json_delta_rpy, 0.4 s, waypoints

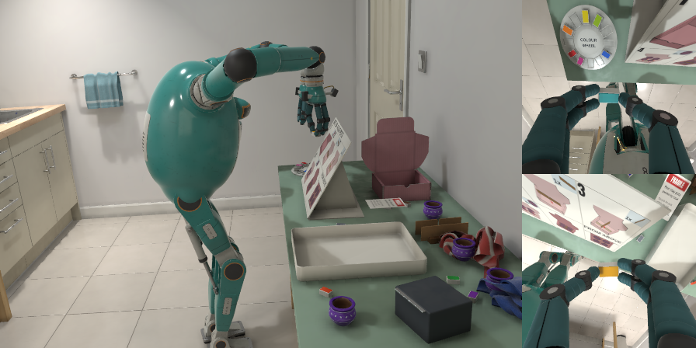R 338 -402 301, 0 0 -100, 21 -98 0, 25, tips 0 -22 145, 12 20 146, -12 20 146. L 423 16 252, -15 6 -99, -26 -97 -2, 26, tips 0 22 145, 12 -21 146, -12 -21 146. Base. Camera -179 -1896 660, 20 93 -30, 97 -23 -7

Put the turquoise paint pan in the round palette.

{"right": {"position": {"x": -0.6, "y": 0.1, "z": 0.1}, "grip": 0.08, "thumb": {"thumb_x": 0.0, "thumb_y": 10.6, "thumb_z": -2.9}, "index": {"index_x": 0.0, "index_y": -8.5, "index_z": -2.8}, "middle": {"middle_x": 0.0, "middle_y": -8.4, "middle_z": -2.8}}, "left": {"position": {"x": -0.3, "y": 0.2, "z": 0.1}, "rotation": {"roll": 0.1, "pitch": -0.1, "yaw": 0.1}, "grip": 0.08, "thumb": {"thumb_x": 0.0, "thumb_y": -7.8, "thumb_z": -2.2}, "index": {"index_x": 0.0, "index_y": 5.8, "index_z": -2.0}, "middle": {"middle_x": 0.0, "middle_y": 5.3, "middle_z": -1.7}}, "base": {"forward": 7.9, "left": 38.8, "turn_left": 0.7}}
